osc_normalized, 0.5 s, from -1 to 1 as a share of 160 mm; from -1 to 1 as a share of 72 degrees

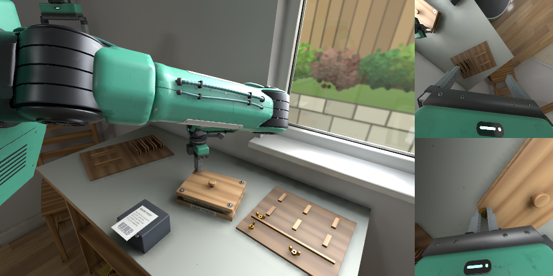R 558 -421 72, 0 1 -100, -93 -38 0, 16. L 606 19 541, 0 0 -100, 0 100 0, 110. Base. Camera -252 -444 614, 90 -1 -45, -1 -100 1

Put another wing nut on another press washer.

[0.000, 0.000, 0.000, -0.001, 0.001, 0.002, 0.46, 0.000, 0.000, 0.000, 0.000, 0.000, 0.000, -1.00, 0.000, 0.000, 0.000]
